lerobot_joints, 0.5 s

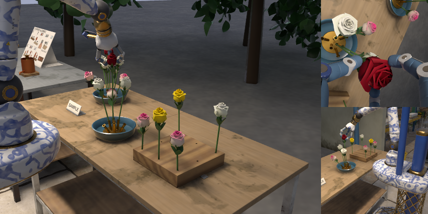R joints -3 4 0 112 33 41 -20, 532 111 298, 42 38 -83, 90 -7 42, 46, tips 0 -29 146, 27 16 146, -28 16 146. Torso joints 574. Base. Camera -237 -1074 611, 62 70 -35, 75 -66 2
{"j1.pos": -2.5, "j2.pos": 4.4, "j3.pos": -0.1, "j4.pos": 112.1, "j5.pos": 33.3, "j6.pos": 40.9, "j7.pos": -19.7, "grip.pos": 32, "thumb_x.pos": 0.0, "thumb_y.pos": -29.3, "thumb_z.pos": 146.4, "index_x.pos": 26.7, "index_y.pos": 15.9, "index_z.pos": 146.4, "middle_x.pos": -27.7, "middle_y.pos": 16.0, "middle_z.pos": 146.1, "t1.pos": 574.4, "forward.pos": 0.0, "left.pos": 0.0, "turn_left.pos": 0.0}

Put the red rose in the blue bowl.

{"j1.pos": -2.4, "j2.pos": 5.1, "j3.pos": 0.1, "j4.pos": 113.4, "j5.pos": 34.5, "j6.pos": 39.3, "j7.pos": -21.3, "grip.pos": 22, "thumb_x.pos": 0.0, "thumb_y.pos": -26.0, "thumb_z.pos": 145.4, "index_x.pos": 20.5, "index_y.pos": 13.8, "index_z.pos": 145.2, "middle_x.pos": -21.4, "middle_y.pos": 13.8, "middle_z.pos": 144.5, "t1.pos": 574.4, "forward.pos": 0.1, "left.pos": 0.1, "turn_left.pos": 0.0}
